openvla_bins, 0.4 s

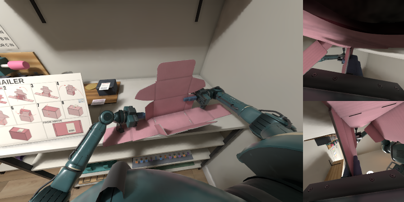R 191 -13 572, -97 16 -19, 25 64 -72, 3. L -27 79 568, 86 0 51, -41 -61 68, 0. Base. Head -15 41. Camera 1291, 0 -75 -66

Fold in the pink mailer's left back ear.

128 128 128 128 128 128 0 158 130 126 127 129 129 0 128 128 128 128 128
